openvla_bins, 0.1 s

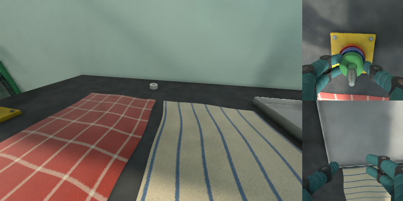R 391 -111 106, 1 88 47, -26 46 -85, 46, tips 0 -33 145, 12 31 147, -12 31 147. L -410 -6 211, 0 88 47, 24 -46 85, 32, tips 0 25 145, 12 -24 147, -12 -25 147. Base. Head 14 29. Camera 163, 0 -88 -48

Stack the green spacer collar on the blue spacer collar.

128 128 128 128 128 128 95 128 128 128 128 128 128 128 128 128 127 128 128 128 128 128 63 128 143 133 128 117 131 128 118 131 128 128 128 128 128
